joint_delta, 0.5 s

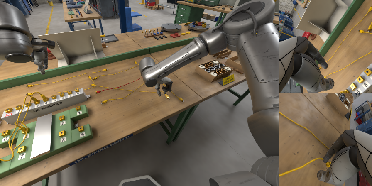R joints 100 46 -113 115 85 -90 155, 584 -227 41, -17 -5 -98, 29 -96 -1, 11, tips 15 31 134, 16 70 135, 7 47 80, -11 43 71. L joints 108 81 -104 125 65 -78 74, 625 354 253, -6 30 -95, -98 -18 0, 16, tips 15 -28 134, 16 -73 135, 7 -47 80, -11 -43 71. Torso joints 687. Base. Head -9 46. Camera 136 -12 537, 69 -11 -72, -15 -99 0

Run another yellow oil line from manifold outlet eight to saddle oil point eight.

R476485481480474523507502t500499501i500502500m500501499r500500500 L500499500499500500500499t500500500i500500500m500500500r500500499
